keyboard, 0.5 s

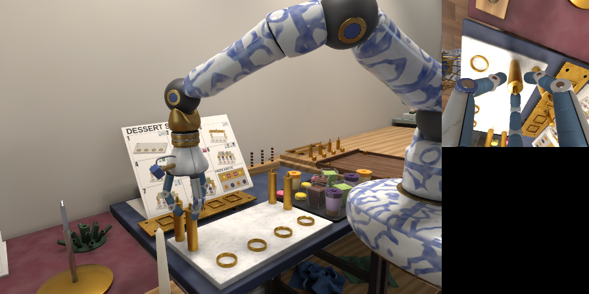R -80 280 624, 0 100 0, -44 0 90, 33, tips 0 -24 146, 21 12 147, -21 12 147. Base. Camera 399, -1 22 98, 100 4 0

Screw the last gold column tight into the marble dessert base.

> q58 x1
